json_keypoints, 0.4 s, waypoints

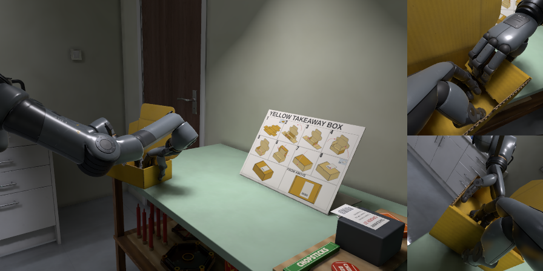R 585 -86 837, -5 19 -98, -28 94 20, 51, tips 17 16 123, 27 84 125, 6 82 124, -16 82 121. L 530 -17 837, -17 -63 -76, -98 8 16, 26, tips 17 -26 124, 25 -68 125, 6 -69 125, -14 -68 120. Base. Camera 55 -1101 1261, 58 78 -23, 80 -60 2
{"right": {"points": [591.7, -109.6, 954.5, 595.0, -119.7, 829.8, 575.2, -53.2, 844.0], "thumb": [17.1, 16.0, 123.4], "index": [27.0, 84.3, 124.7], "middle": [5.6, 82.4, 123.7], "ring": [-15.7, 81.6, 120.8]}, "left": {"points": [550.8, 57.6, 928.0, 507.4, -15.6, 840.4, 552.5, -19.2, 833.1], "thumb": [16.8, -25.9, 124.0], "index": [25.4, -68.1, 124.9], "middle": [5.6, -68.5, 124.8], "ring": [-14.5, -67.9, 120.3]}, "base": [0.0, 0.0, 0.000]}

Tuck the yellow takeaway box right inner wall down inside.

{"right": {"points": [590.3, -97.2, 952.8, 597.3, -120.5, 831.5, 580.2, -62.7, 834.4], "thumb": [17.5, 22.3, 123.0], "index": [26.8, 79.6, 124.7], "middle": [5.6, 77.6, 124.3], "ring": [-15.7, 80.0, 120.8]}, "left": {"points": [550.2, 58.5, 917.5, 504.7, -15.3, 831.4, 550.3, -18.9, 822.9], "thumb": [16.7, -26.0, 124.0], "index": [25.5, -68.0, 124.9], "middle": [5.6, -68.4, 124.3], "ring": [-15.4, -75.1, 122.6]}, "base": [0.0, 0.0, -0.001]}
